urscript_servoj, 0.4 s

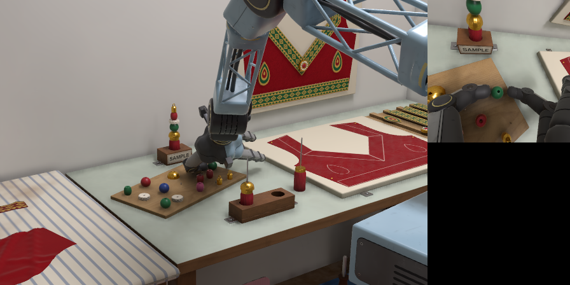R joints -1 69 -19 78 35 -8 68, 990 -251 22, 61 -38 -70, -33 -92 20, 30, tips 0 -28 158, 30 124 157, 0 26 161, -30 124 157. Torso joints 577. Camera -307 873 696, 71 -62 -34, -66 -76 0
servoj([-0.0102, 1.2051, -0.3251, 1.3638, 0.6193, -0.1463, 1.1907])
rq_move(204)
set_thumb([0.000, -0.028, 0.158])
set_index([0.030, 0.124, 0.157])
set_middle([0.000, 0.026, 0.161])
set_ring([-0.030, 0.124, 0.157])
set_torso([0.577])

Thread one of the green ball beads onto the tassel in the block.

servoj([-0.0118, 1.2079, -0.3283, 1.3622, 0.6211, -0.1459, 1.1905])
rq_move(223)
set_thumb([0.000, -0.023, 0.158])
set_index([0.030, 0.125, 0.157])
set_middle([0.000, 0.020, 0.161])
set_ring([-0.030, 0.125, 0.157])
